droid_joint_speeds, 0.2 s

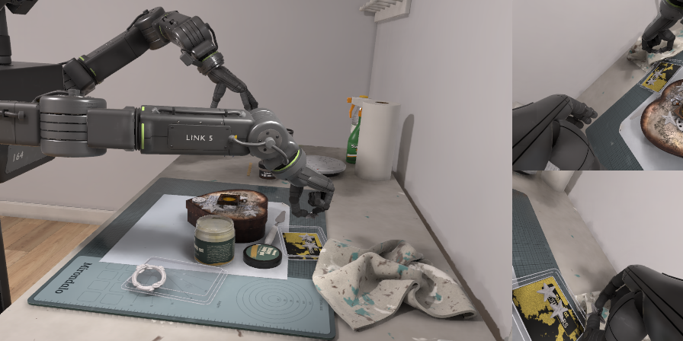R joints 94 17 -99 37 109 -47 -15, 749 -131 83, 8 4 -100, 85 51 9, 4, tips 15 27 91, 15 50 92, 5 38 53, -8 36 47, -18 35 43. L joints 131 32 -114 101 89 -67 69, 554 99 218, 0 0 -100, -100 0 0, 81, tips 13 10 103, 18 -89 104, 3 -90 105, -11 -90 102, -24 -88 86. Torso joints 531. Camera 720 -884 397, -10 95 -29, 99 12 5

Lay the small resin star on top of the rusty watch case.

[0.46, 0.45, -0.57, 1.44, -0.35, 0.30, 1.16, 1.00, 0.000, 0.000, 0.000, 0.000, 0.000, 0.000, 0.000, 0.000, 0.000, 0.000, 0.000, 0.000, 0.000, 0.000, 0.000, 0.00, 0.00, 0.00, 0.00, -0.01, 0.00, 0.00, 0.00, 0.000, 0.000, 0.000, 0.000, 0.000, 0.000, 0.000, 0.000, 0.000, 0.000, 0.000, 0.000, 0.000, 0.000, 0.000, 0.003]
